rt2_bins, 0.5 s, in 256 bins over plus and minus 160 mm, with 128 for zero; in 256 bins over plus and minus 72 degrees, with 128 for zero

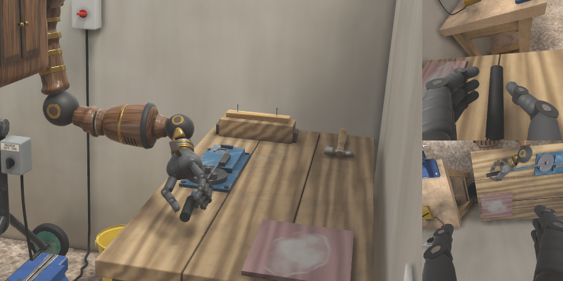R 666 23 638, 0 0 -100, 0 100 0, 126, tips 0 -75 145, 23 74 147, 0 74 147, -23 74 147. L 567 31 104, 32 -76 -57, -92 -11 -37, 44, tips 0 32 145, 23 -30 147, 0 -30 147, -23 -30 147. Camera 944 -1423 728, -21 93 -30, 97 23 4

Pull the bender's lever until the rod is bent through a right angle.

0 128 128 128 128 128 128 0 128 128 128 128 128 128 128 128 128 128 128 128 131 119 107 128 128 128 165 128 128 128 128 128 128 128 128 128 128 128 128
